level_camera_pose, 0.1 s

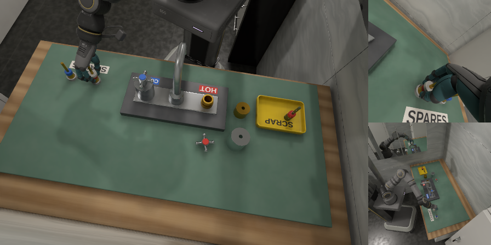R -256 572 393, -2 100 -3, -53 -3 -85, 15, tips 13 23 105, 21 50 106, 5 51 106. Base. Camera 616, 5 92 39, 100 -5 0
R436643348498600497447497415015t500500500i500500500m500500500 B500500500

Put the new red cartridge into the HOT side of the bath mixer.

R436643348498600497447497415001t502518494i498493496m500493496
